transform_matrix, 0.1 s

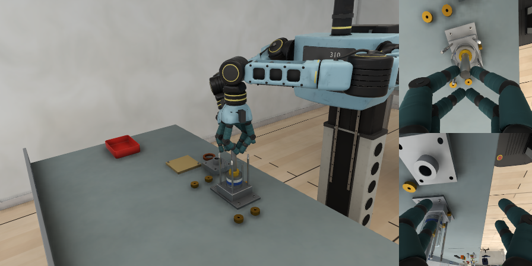R 411 -121 99, 6 46 -89, -99 11 -1, 94, tips 19 -55 131, 19 55 131, -19 55 131, -19 -54 131. L 527 15 168, 0 0 -100, -96 27 0, 14, tips 18 15 131, 19 -16 132, -19 -7 129, -19 8 128. Base. Camera 1025 622 530, -49 -79 -37, -83 55 -6
right matrix: -0.095 -0.994 0.056 0.411 -0.880 0.110 0.462 -0.121 -0.465 -0.005 -0.885 0.099; gripper: 0.094; thumb: 0.019 -0.055 0.131; index: 0.019 0.055 0.131; middle: -0.019 0.055 0.131; ring: -0.019 -0.054 0.131
left matrix: -0.267 -0.964 0.000 0.527 -0.964 0.267 -0.001 0.015 0.001 0.000 -1.000 0.168; gripper: 0.014; thumb: 0.018 0.015 0.131; index: 0.019 -0.016 0.132; middle: -0.019 -0.007 0.129; ring: -0.019 0.008 0.128
base: 0.000 0.000 0.000

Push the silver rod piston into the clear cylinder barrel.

right matrix: -0.066 -0.997 0.035 0.437 -0.953 0.074 0.294 -0.142 -0.296 -0.014 -0.955 0.092; index: 0.019 0.055 0.132; ring: -0.019 -0.055 0.131
left matrix: -0.267 -0.964 0.000 0.527 -0.964 0.267 -0.003 0.014 0.002 0.000 -1.000 0.181; gripper: 0.024; thumb: 0.018 0.021 0.130; index: 0.019 -0.022 0.131; middle: -0.019 -0.016 0.130; ring: -0.019 0.016 0.129
